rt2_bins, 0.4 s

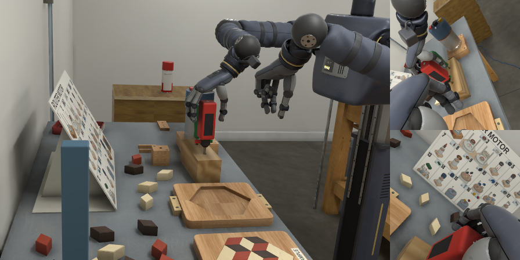R 600 62 183, 1 0 -100, 99 -13 1, 66, tips 15 7 125, 21 87 126, 4 87 126, -12 88 122, -28 90 109. L 531 288 258, 0 0 -100, -1 100 0, 29, tips 15 -25 125, 24 -69 126, 6 -69 126, -10 -40 66, -21 -39 60. Base. Camera 1147 1190 509, -40 -87 -28, -92 39 7

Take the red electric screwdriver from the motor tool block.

0 128 128 110 128 128 128 81 128 128 128 128 128 128 128 128 128 128 128 128 128 128 128 128 128 128 128 128 128 177 128 128 128 128 128 128 128 128 128 128 128 128 128 128 128 128 128 128
